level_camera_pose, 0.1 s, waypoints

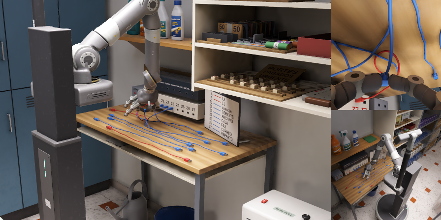R -118 672 2346, -17 81 55, -98 -9 -17, 7, tips 0 -17 158, 30 104 172, 0 13 160, -30 104 171. Camera 1544, 0 27 96, 100 0 0
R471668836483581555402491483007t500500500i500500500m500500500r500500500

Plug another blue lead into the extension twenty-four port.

R480667837500582558401491513000t500510494i500496502m500483490r500495502
